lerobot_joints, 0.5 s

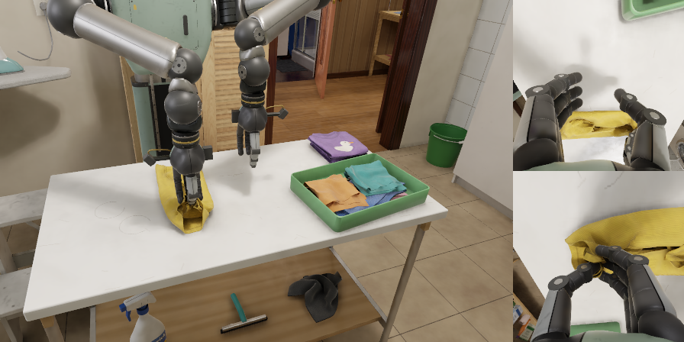R joints 101 4 -118 65 -69 19 -27, 630 -43 858, 2 0 -100, -100 2 -2, 1, tips 0 -6 142, 23 5 144, 0 12 147, -23 4 145. L joints 109 28 -116 101 -70 14 -28, 534 145 896, 0 -1 -100, 99 -16 0, 48, tips 0 34 145, 23 -33 147, 0 -33 147, -23 -32 147. Torso joints 682. Base. Camera 1362 -164 1374, -80 32 -51, 35 94 3
{"right_j1.pos": 100.5, "right_j2.pos": 4.3, "right_j3.pos": -117.6, "right_j4.pos": 64.8, "right_j5.pos": -69.0, "right_j6.pos": 19.5, "right_j7.pos": -26.7, "right_grip.pos": 1, "right_thumb_x.pos": 0.0, "right_thumb_y.pos": -6.2, "right_thumb_z.pos": 142.5, "right_index_x.pos": 23.0, "right_index_y.pos": 4.7, "right_index_z.pos": 144.4, "right_middle_x.pos": 0.0, "right_middle_y.pos": 12.5, "right_middle_z.pos": 147.3, "right_ring_x.pos": -23.0, "right_ring_y.pos": 4.5, "right_ring_z.pos": 144.5, "left_j1.pos": 109.2, "left_j2.pos": 28.0, "left_j3.pos": -115.8, "left_j4.pos": 100.7, "left_j5.pos": -70.4, "left_j6.pos": 13.6, "left_j7.pos": -28.1, "left_grip.pos": 38, "left_thumb_x.pos": 0.0, "left_thumb_y.pos": 33.6, "left_thumb_z.pos": 145.3, "left_index_x.pos": 23.0, "left_index_y.pos": -32.5, "left_index_z.pos": 146.6, "left_middle_x.pos": 0.0, "left_middle_y.pos": -32.6, "left_middle_z.pos": 146.7, "left_ring_x.pos": -23.0, "left_ring_y.pos": -32.2, "left_ring_z.pos": 146.9, "t1.pos": 682.4, "forward.pos": 0.0, "left.pos": 0.0, "turn_left.pos": 0.0}

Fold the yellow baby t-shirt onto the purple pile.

{"right_j1.pos": 100.5, "right_j2.pos": 4.1, "right_j3.pos": -117.6, "right_j4.pos": 64.6, "right_j5.pos": -69.0, "right_j6.pos": 19.6, "right_j7.pos": -26.8, "right_grip.pos": 0, "right_thumb_x.pos": 0.0, "right_thumb_y.pos": 2.1, "right_thumb_z.pos": 138.6, "right_index_x.pos": 23.0, "right_index_y.pos": 2.7, "right_index_z.pos": 144.4, "right_middle_x.pos": 0.0, "right_middle_y.pos": 1.7, "right_middle_z.pos": 143.5, "right_ring_x.pos": -23.0, "right_ring_y.pos": 2.5, "right_ring_z.pos": 144.5, "left_j1.pos": 109.2, "left_j2.pos": 28.0, "left_j3.pos": -115.8, "left_j4.pos": 100.7, "left_j5.pos": -70.4, "left_j6.pos": 13.6, "left_j7.pos": -28.1, "left_grip.pos": 39, "left_thumb_x.pos": 0.0, "left_thumb_y.pos": 34.0, "left_thumb_z.pos": 145.3, "left_index_x.pos": 23.0, "left_index_y.pos": -32.8, "left_index_z.pos": 146.6, "left_middle_x.pos": 0.0, "left_middle_y.pos": -32.9, "left_middle_z.pos": 146.7, "left_ring_x.pos": -23.0, "left_ring_y.pos": -31.8, "left_ring_z.pos": 146.9, "t1.pos": 682.4, "forward.pos": 0.0, "left.pos": 0.1, "turn_left.pos": 0.0}
